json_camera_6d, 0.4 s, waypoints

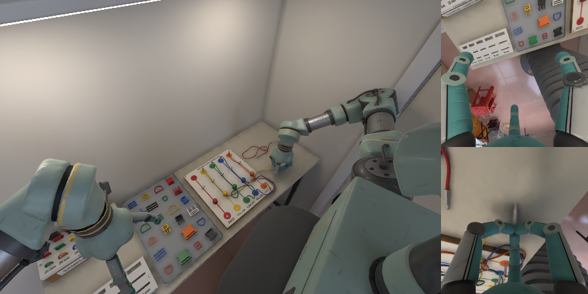R 269 105 941, 1 69 73, 51 62 -59, 0, tips 0 -8 134, 6 5 134, -7 4 134. L -204 222 434, 1 69 73, 62 -57 54, 142, tips 0 82 147, 71 -41 147, -71 -41 147. Base. Camera 1537, -1 -69 -73
{"right": {"position": [0.269, 0.105, 0.941], "rotation": [0.861, -0.372, 0.346, 0.508, 0.623, -0.594], "gripper": 0.000, "thumb": [0.000, -0.008, 0.134], "index": [0.006, 0.005, 0.134], "middle": [-0.007, 0.004, 0.134]}, "left": {"position": [-0.204, 0.222, 0.434], "rotation": [-0.784, -0.447, 0.431, 0.620, -0.571, 0.537], "gripper": 0.142, "thumb": [0.000, 0.082, 0.147], "index": [0.071, -0.041, 0.147], "middle": [-0.071, -0.041, 0.147]}, "base": [0.000, 0.000, 0.000]}

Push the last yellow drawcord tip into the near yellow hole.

{"right": {"position": [0.205, 0.062, 0.814], "rotation": [0.998, -0.067, 0.019, 0.061, 0.718, -0.694], "gripper": 0.000, "thumb": [0.000, -0.002, 0.130], "index": [0.001, 0.001, 0.130], "middle": [-0.001, 0.001, 0.130]}, "left": {"position": [-0.204, 0.222, 0.434], "rotation": [-0.784, -0.446, 0.431, 0.620, -0.572, 0.537], "gripper": 0.142, "thumb": [0.000, 0.082, 0.147], "index": [0.071, -0.041, 0.147], "middle": [-0.071, -0.041, 0.147]}, "base": [0.000, 0.000, 0.000]}
